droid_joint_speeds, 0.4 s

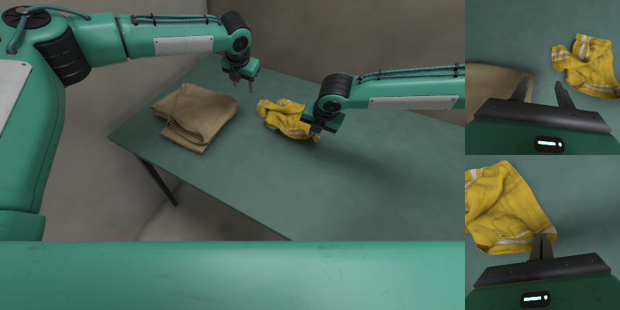R joints 107 50 -123 116 74 -70 99, 562 -283 860, 25 -14 -96, -50 -87 0, 2. L joints 99 13 -102 79 87 -65 38, 703 -42 947, 32 -18 -93, -51 -86 -1, 54. Torso joints 567. Base. Head 0 55. Camera 125 -1 1348, 57 0 -82, 0 -100 0

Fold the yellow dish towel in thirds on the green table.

[0.07, 0.24, -0.06, 0.31, -0.04, -0.05, 0.05, 1.00, 0.03, -0.07, 0.01, 0.15, 0.02, -0.09, 0.20, 0.51, -0.002, 0.000, 0.000, 0.000, 0.00, 0.00]
